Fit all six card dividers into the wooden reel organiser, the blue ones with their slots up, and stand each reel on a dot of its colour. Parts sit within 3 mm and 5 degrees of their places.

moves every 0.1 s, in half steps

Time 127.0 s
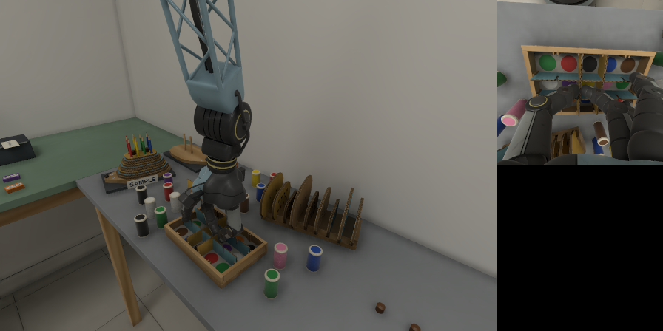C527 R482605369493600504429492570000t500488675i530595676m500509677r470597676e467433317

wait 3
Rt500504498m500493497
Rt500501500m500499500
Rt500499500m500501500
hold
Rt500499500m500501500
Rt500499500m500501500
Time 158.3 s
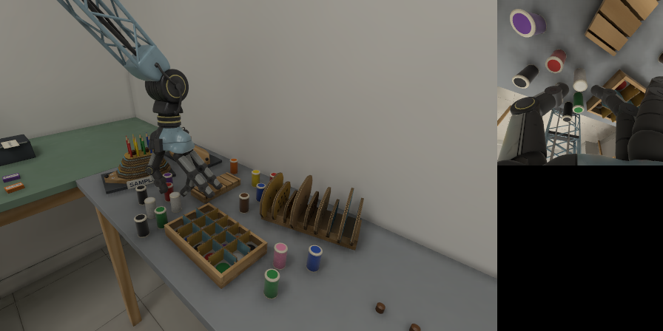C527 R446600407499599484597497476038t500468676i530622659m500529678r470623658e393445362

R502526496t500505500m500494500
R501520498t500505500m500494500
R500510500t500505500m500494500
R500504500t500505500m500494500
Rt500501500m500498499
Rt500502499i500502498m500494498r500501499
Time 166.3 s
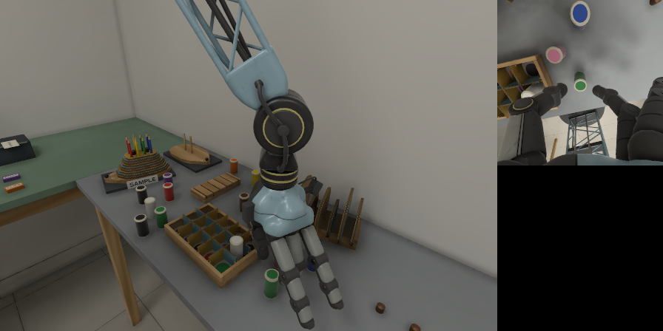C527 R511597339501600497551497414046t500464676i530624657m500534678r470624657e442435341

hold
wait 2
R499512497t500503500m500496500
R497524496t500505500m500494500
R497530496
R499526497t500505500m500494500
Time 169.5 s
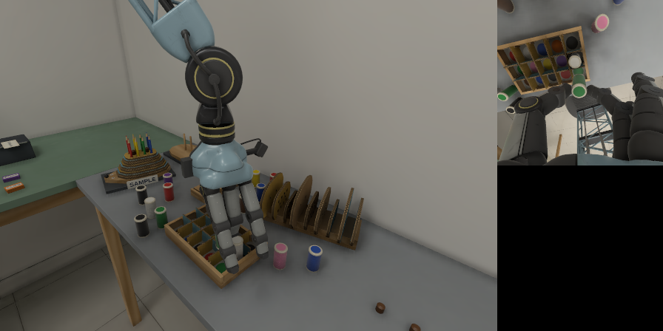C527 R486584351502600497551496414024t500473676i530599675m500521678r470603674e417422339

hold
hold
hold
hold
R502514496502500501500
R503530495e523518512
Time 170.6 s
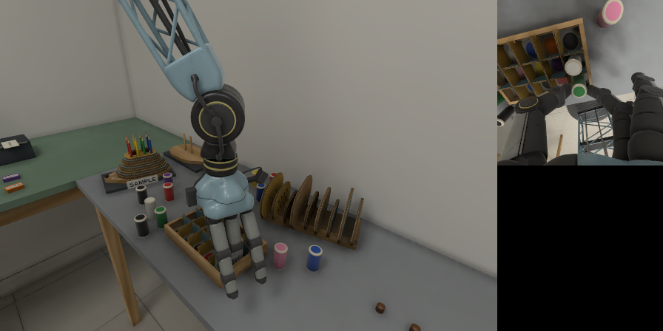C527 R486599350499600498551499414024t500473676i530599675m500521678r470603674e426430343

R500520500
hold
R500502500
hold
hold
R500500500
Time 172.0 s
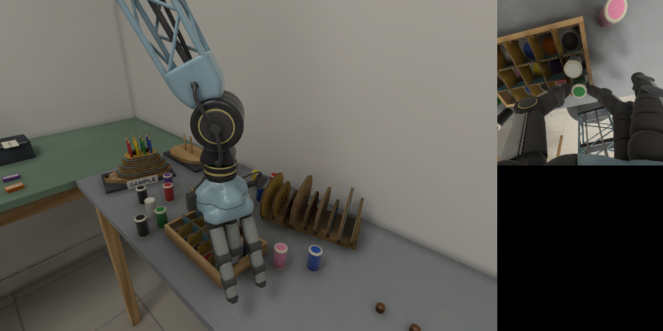C527 R486600350499600498551499414028t500471676i530599675m500523678r470604673e428431344

Rt500495500i500505497m500506500r500503498
Rt500491500i500514491m500511500r500509494
Rt500493500i500519488r500516489
R500500500t500496500m500506500r500513491
Rt500499500i500512491r500507495
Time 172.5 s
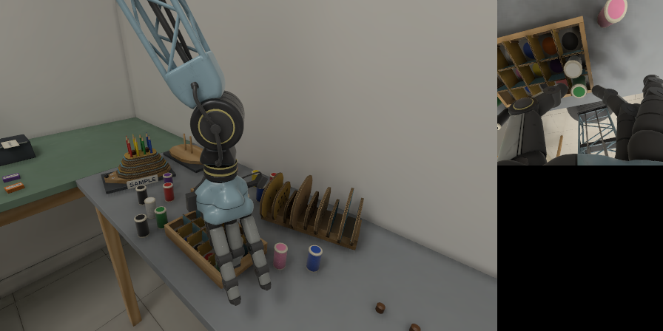C527 R486600350499600498551499414046t500464676i530616664m500533678r470615666e428431344

Ri500508494r500505496
R500490500r500505495
R500474500
R488458505i500502498r500505496
R470452514r500503497
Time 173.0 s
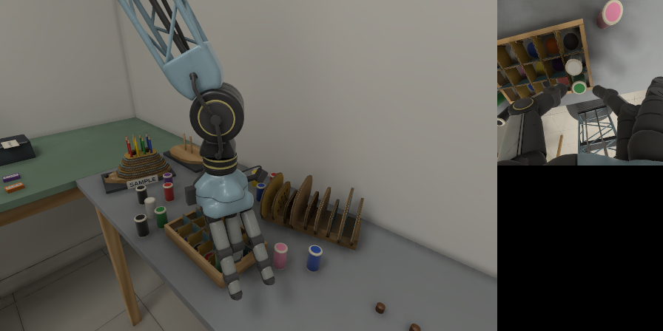C527 R486597350499600498551499414046t500464676i530623659m500534678r470617664e425428343

R448458528
R428468542498500499500r500505496
R412480550i500503497r500510491
R403488555r500510492
R402496554r500505496
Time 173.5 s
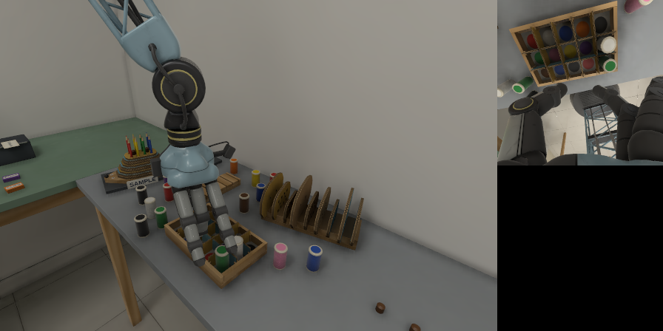C527 R467588361500600498551498414046t500464676i530623659m500534678r470623659e406423342

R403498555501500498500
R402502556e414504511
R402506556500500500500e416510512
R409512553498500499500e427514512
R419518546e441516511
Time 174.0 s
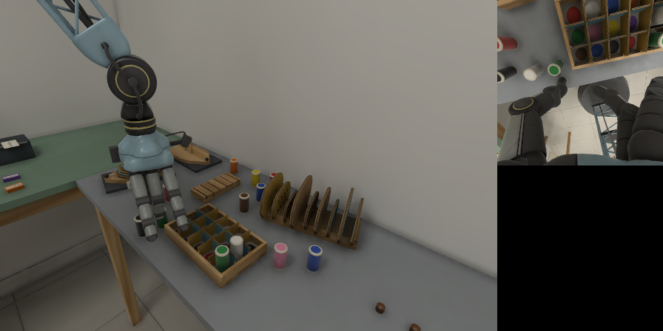C527 R443589374501600497551497414046t500464676i530622659m500534678r470625657e386424344

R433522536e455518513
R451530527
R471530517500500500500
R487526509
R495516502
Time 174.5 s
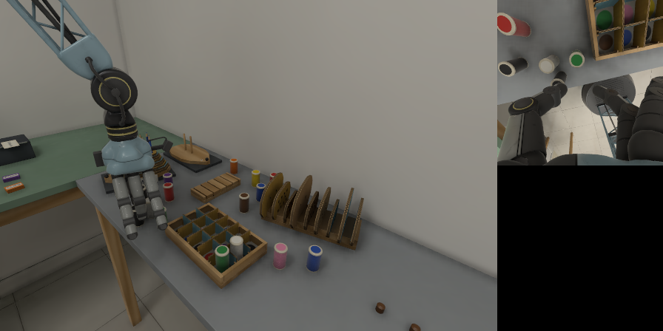C527 R431596381502600496551496414046t500464676i530622659m500534678r470625657e378429348

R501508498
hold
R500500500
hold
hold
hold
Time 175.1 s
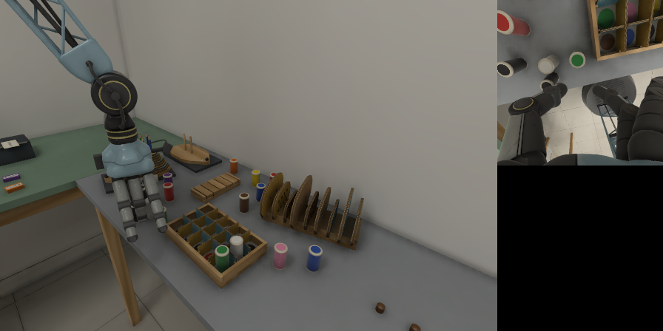C527 R431597381502600497551496414046t500464676i530622659m500534678r470625657e379430349

R492492512
R480486526
R468488542
R463496551
R463502551
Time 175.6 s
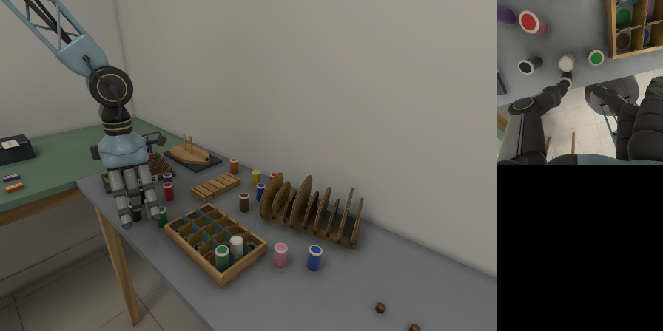C527 R425595390502600497551496414046t500464676i530622659m500534678r470625657e373431349

R467504544
R479510528
R489512517
R497510505
hold
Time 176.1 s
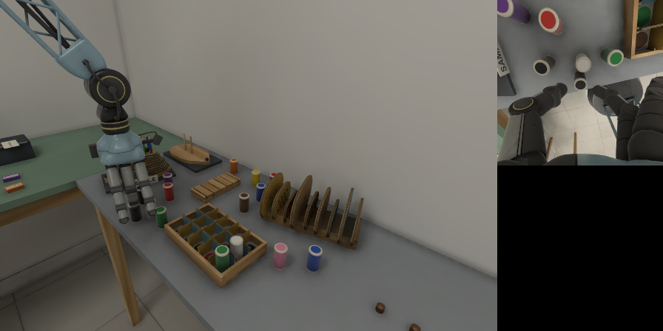C527 R421598395502600497551496414046t500464676i530622659m500534678r470625657e369435351

hold
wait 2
R501510498t500504500i500502498m500496500
R501520498t500505500m500495500
R503528499t500505500m500495500
R503526499t500505500m500495500
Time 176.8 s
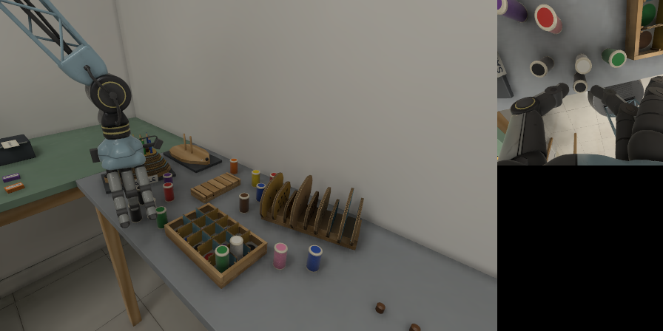C527 R421600395502600497551496414040t500467676i530622660m500530678r470625657e370437353

R501518498t500505500m500495500
R500510500t500505500m500495500
Rt500505500m500495500
R500502500t500505500m500495500
Rt500501500m500499500
Rt500503499i500502498m500494498r500498502
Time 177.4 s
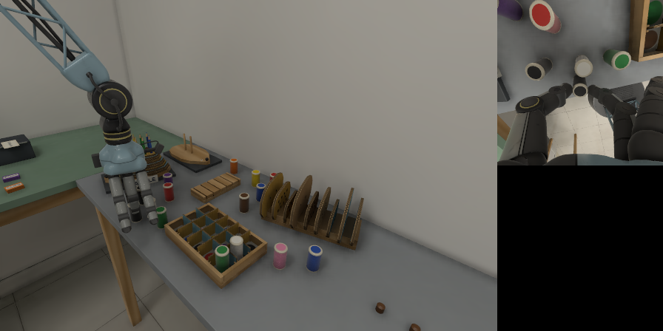C527 R421604395502600497551496414026t500474676i530621660m500524679r470625657e371438355

Rt500506498i500499501m500490496r500494505
Rt500507497i500494505m500487495r500493506
Ri500492506m500488496r500493506
R500498500t500508497i500491506r500492506
R500486500t500508498i500493505r500492506
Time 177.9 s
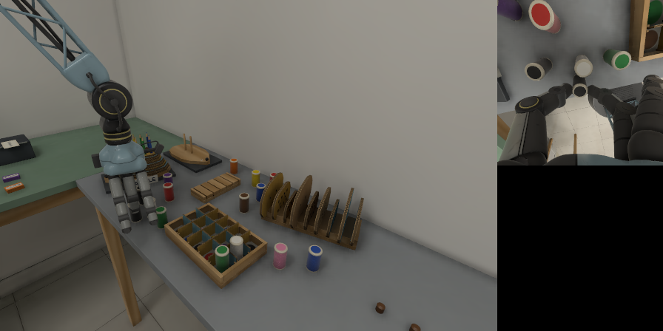C527 R421604395502600497551496414025t500475675i530613667m500522678r470616664e371438355

R501474498i500492505r500492506
R503456499i500492505r500492505
R505442498
R513424496i500495503r500497501
R523416489i500496502r500496502e492454458
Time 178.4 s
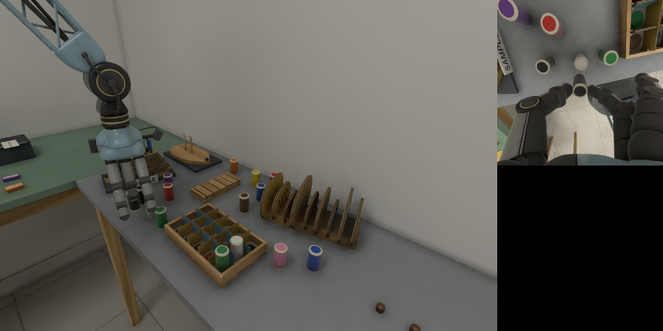C527 R422592394502600497551497414024t500475676i530603673m500522678r470605672e369431348

R548422479r500494503e509458464
R572440471i500498501r500493504e530468475
R595468467i500497501
R604488462r500496502
R605498461
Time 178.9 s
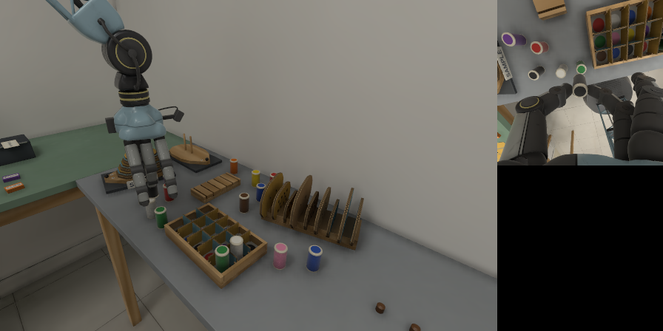C527 R438579388501600497551497414024t500475676i530598675m500522678r470598675e378423343

R605500461i500497501
R605500461
R606500462
R606500462
R605500461e567512509
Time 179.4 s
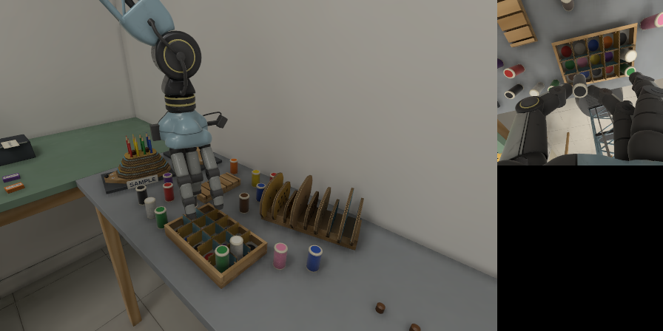C527 R464579379501600497551497414024t500475676i530595676m500522678r470597676e397424345

R605502461e565514508
R602504462
R595506462
R585508469
R569512474
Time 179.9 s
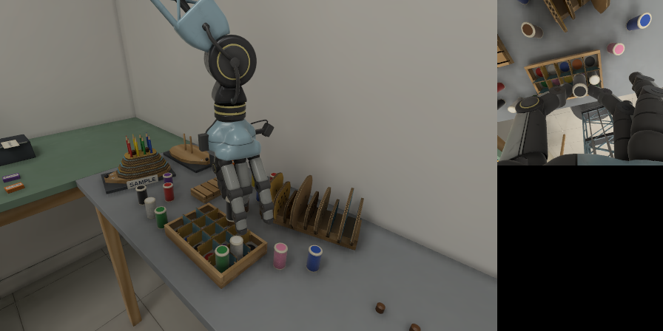C527 R490580369501600497551497414024t500475676i530595676m500522678r470597676e414428346

R552516481
R531518487
R514516494
R505510498
hold
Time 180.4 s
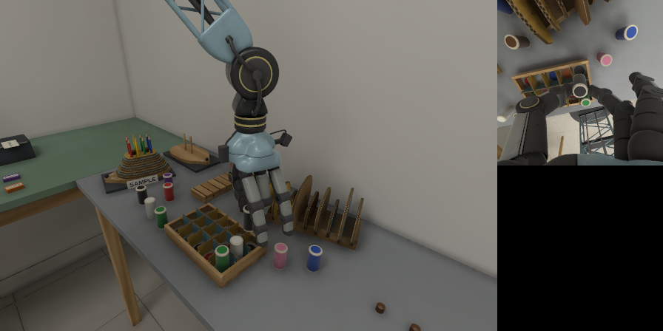C527 R500584365501600497551497414024t500475676i530595676m500522678r470597676e421432347

hold
hold
hold
R501510498
R501524498
R501538498
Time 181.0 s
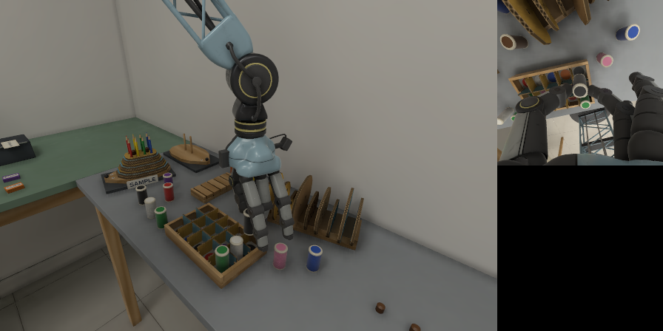C527 R500588365501600497551497414024t500475676i530595676m500522678r470597676e422433348

R500542500
R501544498
R501544498
R500540500502500501500
R500532500
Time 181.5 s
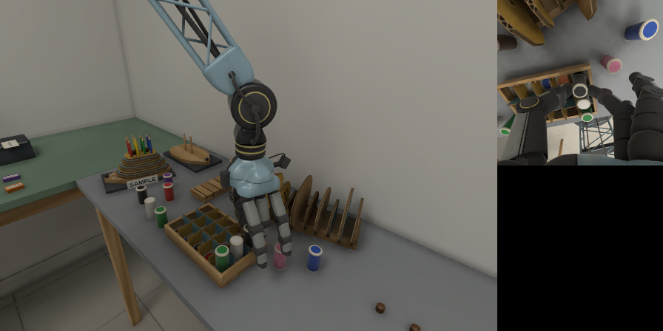C527 R500598365501600497551497414024t500475676i530595676m500522678r470597676e427439351

R499522497
R500514500
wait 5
Rt500504499m500494499r500499500
Rt500501500m500499500r500499500
Rt500499500m500501500r500501500
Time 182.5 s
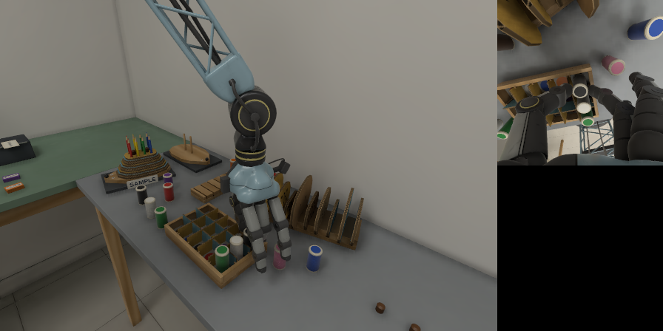C527 R500600365501600497551497414026t500474676i530595676m500524678r470595676e429440352

Rt500499500r500501500
Rt500499500m500501500
Rt500498500
Rt500494500i500502499m500505500r500502499
Rt500490500i500515492m500509500r500514492
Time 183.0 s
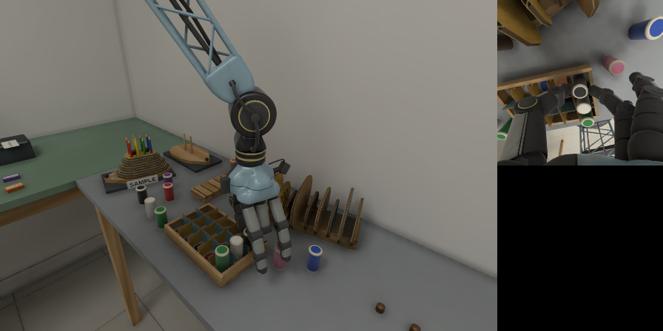C527 R500601365501600497551497414033t500470676i530596676m500527678r470598675e429441352

Rt500493500i500517491m500508500r500521487
Ri500516490r500520487
Ri500515489r500513490
Ri500513490r500508493
R500490500r500505495
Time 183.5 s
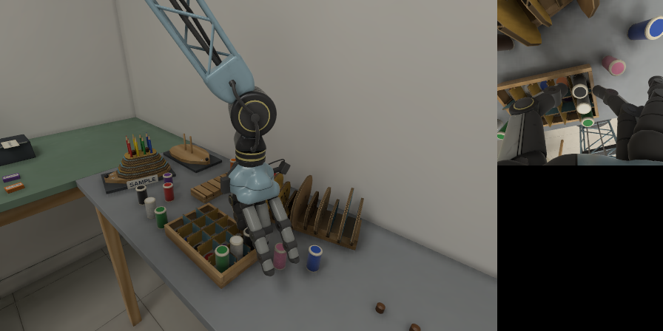C527 R500601365501600497551497414045t500465676i530621660m500533678r470621660e429441352

R500474500i500505496e483488498
R491458509500498500500r500502498
R477452524500492500500
R458456544500486500500
R441468560498484499500
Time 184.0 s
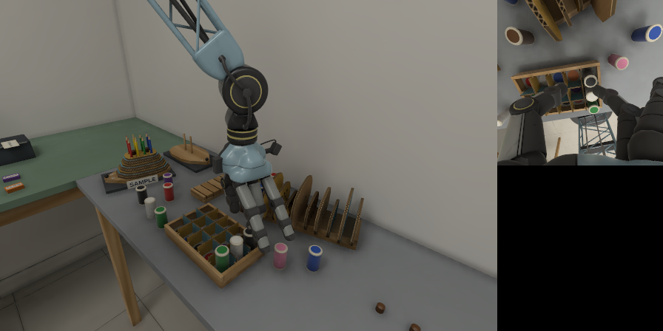C527 R494591371501600498556498418045t500465676i530624657m500534678r470624657e422435350

R429480574498486499500
R422490580499486502500r500501500
R423494582499484502500
R424498580500484500500
R421500581500484500500
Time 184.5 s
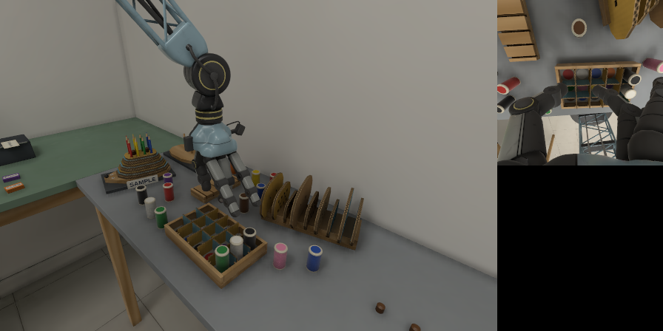C527 R475589391502600497567496426045t500465676i530624657m500534678r470625657e406435354

R421500581500486500500e443514516
R424498580500486500500e443516516
R423500582502484501500e445518515
R422500580502484501500e451518513
R424500580502486501500
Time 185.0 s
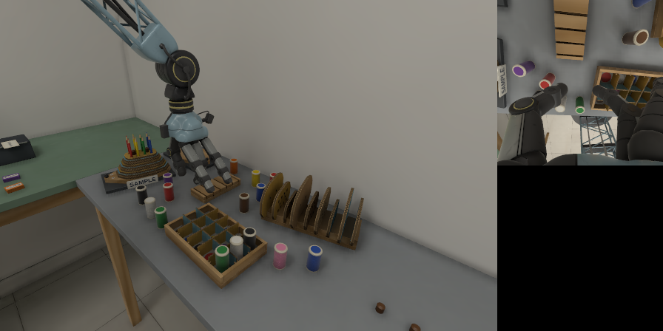C527 R457589410502600497575497434045t500465676i530624657m500534678r470625657e392439358

R424502580500486500500
R424506580500484500500
R427512575501484498500
R434514570502486501500
R445522555502486501500
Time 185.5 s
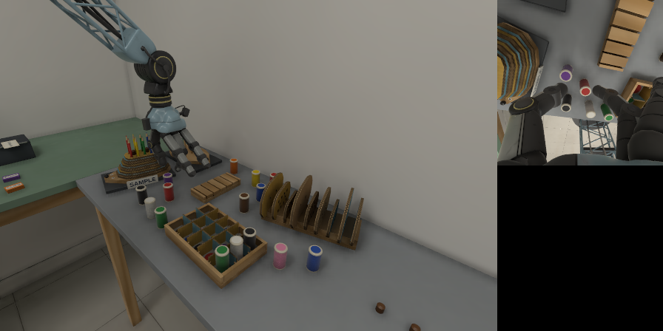C527 R437591431503600497584496446045t500465676i530624657m500533678r470625657e382447362

R463528542502486501500
R476530526502488501500
R487526513
R496518503
hold
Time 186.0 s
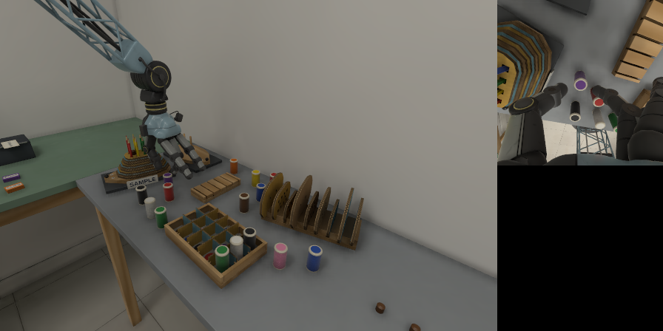C527 R432597436503600498587497451045t500465676i530624657m500533678r470625657e380452365

hold
hold
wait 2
R501512498t500504500m500496500
R500522496t500505500m500495500
R500530496t500505500m500495500
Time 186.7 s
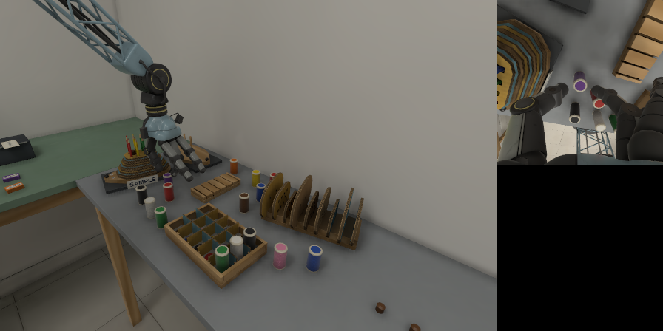C527 R433600435502600498587497451040t500467676i530624657m500531678r470625657e381453366

R501526498t500505500m500495500
R500518500t500505500m500495500
R500510500t500505500m500495500
R498504499t500505500m500495500
Rt500505500m500495500
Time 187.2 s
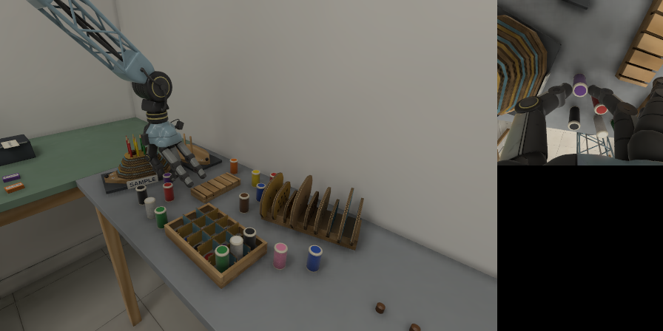C527 R432604435503600498587497451027t500474676i530624657m500524678r470625657e382456367

Rt500501499m500498499
Rt500503499i500497502m500493498r500498502
Rt500506498i500493506m500489496r500494505
Rt500507498i500492506m500488496r500492507
Rt500508497i500492506m500488496r500492506
R502498501i500492506r500492506
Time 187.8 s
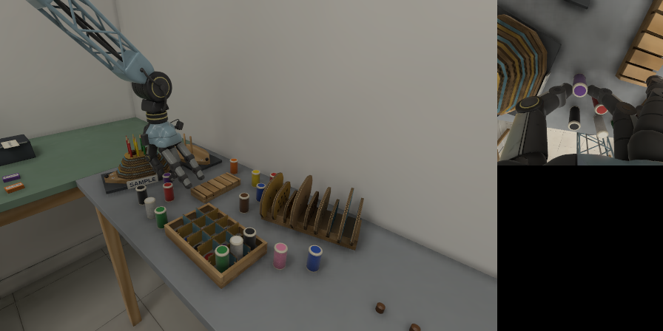C527 R432604435502600498587497451025t500475676i530616664m500522678r470618663e381456367

R502488501i500492505r500492506
R501474498500498500500i500492505r500492505
R503458495500490500500i500492505r500492505
R508446488500482500500i500492505r500493504e497462479
R519436476500472500500i500492505r500493504e506446470
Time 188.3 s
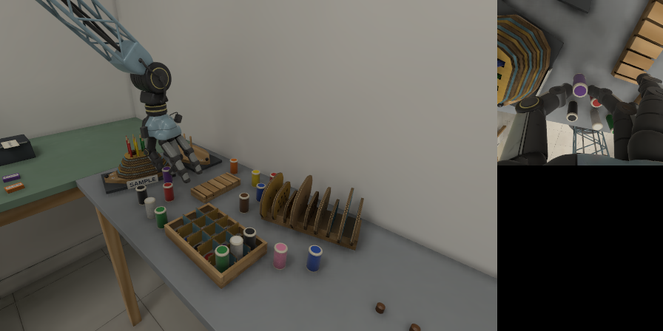C527 R433596434503600499590497457024t500475675i530604672m500523678r470606671e381450364

R530434459500466500500i500491504r500493504e521436462
R547440441500462500500
R557454426498462499500
R564472418498462499500
R564484413500462500500
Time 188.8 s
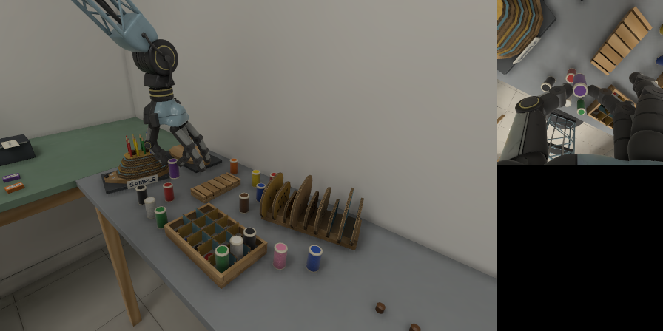C527 R445583419504600500599496488024t500475675i530595676m500523678r470599675e390434354

R567494411500462500500
R569496411498462499500
R566500412497464501500
R565500414497464501500
R566500412500462500500
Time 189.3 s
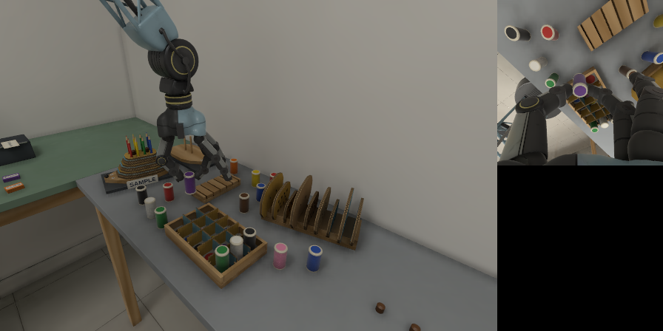C527 R460583399503600501598497518024t500475675i530595676m500523678r470599675e408424343

R566498412500462500500
R566500412500462500500
R565502414498464499500
R560502420498464499500
R553502430497464501500
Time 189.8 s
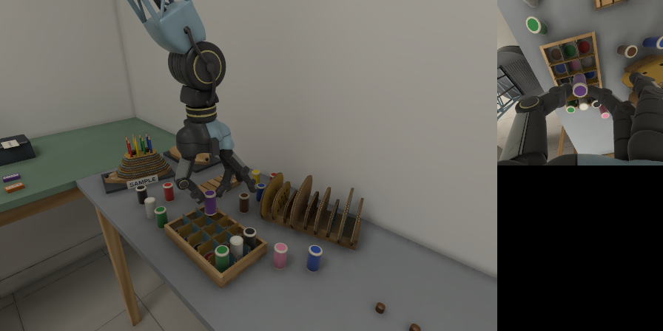C527 R478583375503600502585496552024t500475675i530595676m500523678r470599675e425418331

R544502444500464500500
R534504454500468500500
R522506469500480500500
R513508482
R505508494
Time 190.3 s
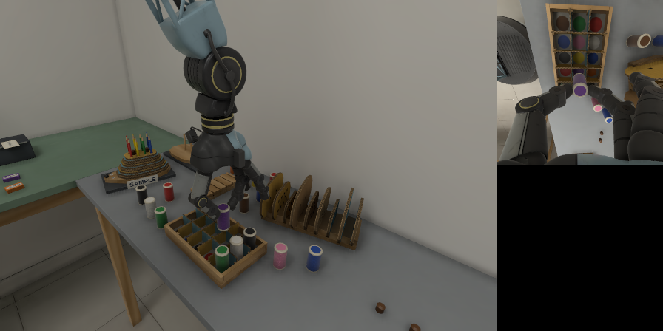C527 R485584365502600502572497570024t500475675i530595676m500523678r470599675e435417324

hold
R500500500500500500500
hold
hold
R500514500
R500530500498500499500
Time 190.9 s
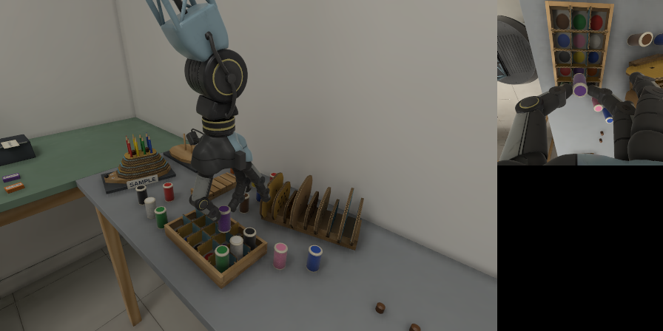C527 R486585365502600502572497570024t500475675i530595676m500523678r470599675e436418325

R500548500
R500554500e516536535
R500552500e518534531
R500546500e520530523
R500532500e518522513
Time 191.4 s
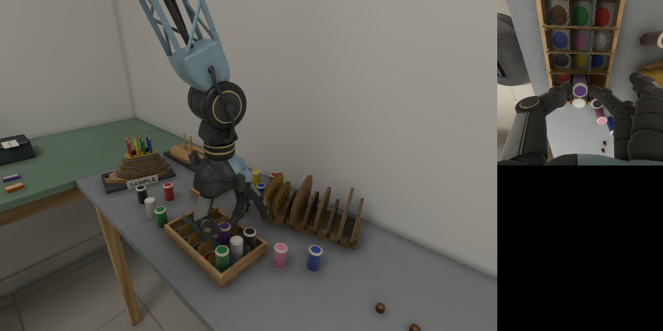C527 R486598365503600501572497570024t500475675i530595676m500523678r470599675e441426332

R501520498e512514508
R500508500e505506503
Re502502501
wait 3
Rt500504499m500494498
Rt500499500m500499500
Rm500501500
Rt500499500
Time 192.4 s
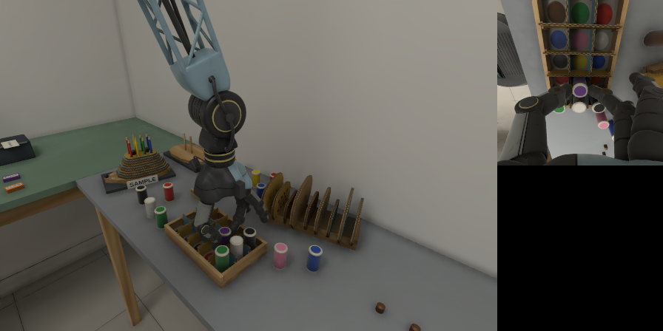C527 R486600365503600502572497570026t500474675i530595676m500523678r470599675e442427333

Rt500499500m500501500
Rt500499500i500502499m500501500r500502499
Rt500495500i500504498m500505500r500503498
Rt500491500i500516492m500509500r500514491
Ri500520489r500516490
Ri500516490m500505500r500516489
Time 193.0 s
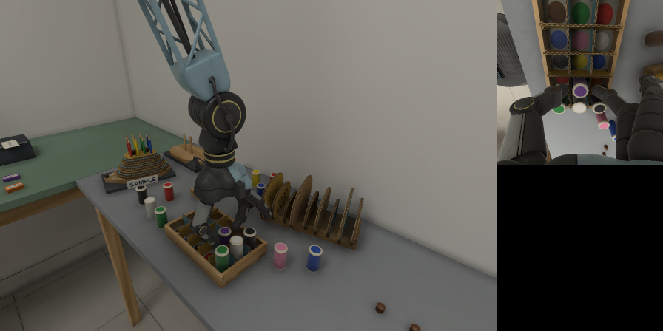C527 R486600365503600502572497570044t500466675i530612667m500533678r470613666e442427333

Ri500514490r500513490
Ri500510492r500509493
R500490500r500506495
R500472500i500502498
R499456502498492499500i500503497r500501499
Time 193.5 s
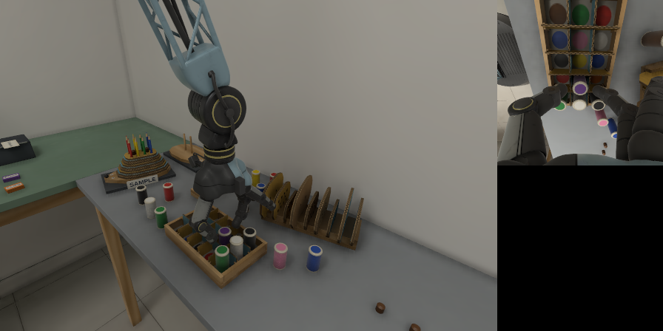C527 R486597365503600502572497570046t500464675i530621660m500534678r470624658e441426332

R501444507500476500500i500504496
R500442522500464500500
R503442539500462500500
R499454560500460500500
R499466578500460500500
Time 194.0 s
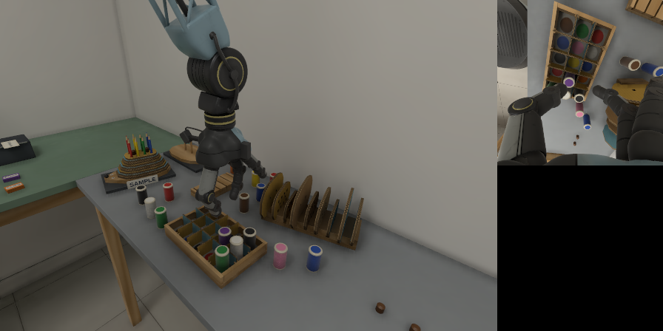C527 R485584375502600503546497589046t500464675i530622660m500534678r470624657e437419327

R501482583499460502500
R501492588499462502500
R500498589500460500500
R502498590503460499500
R502500590502460501500
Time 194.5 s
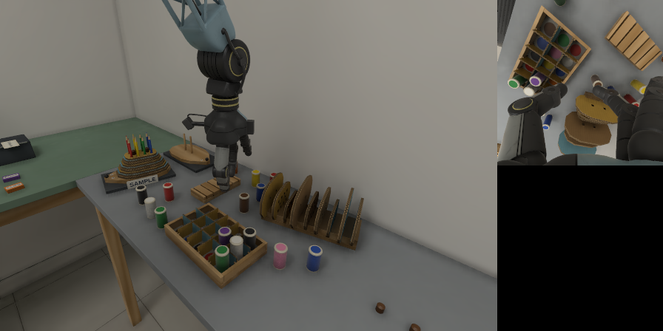C527 R486582397501600503513497599046t500464675i530622660m500534678r470624657e439425333

R501500588502462501500
R500500589502462501500
R500500589503460499500
R501500588501460498500
R500500589500460500500
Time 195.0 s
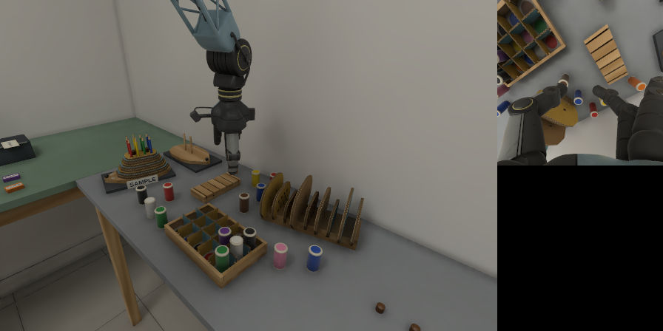C527 R486582419500600502478498598046t500464675i530622660m500534678r470624657e443435340

R499500591502462501500
R502500590502462501500i500505496
R502500590502464501500
R499500596502472501500i500503497
R500504603503482499500
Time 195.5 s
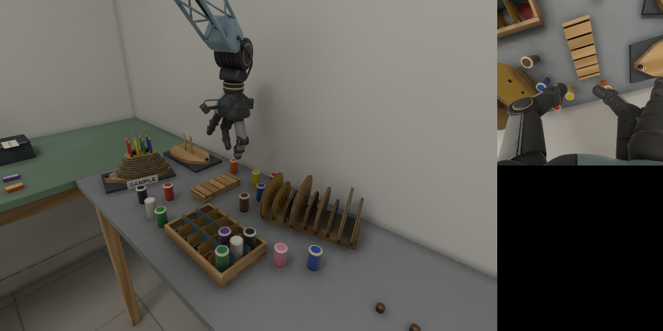C527 R486582443497600502450497587046t500464675i530625656m500534678r470624657e447450350

R499510609i500499500
R498524602
R498542589
R500554563i500501500
R501556538i500500501
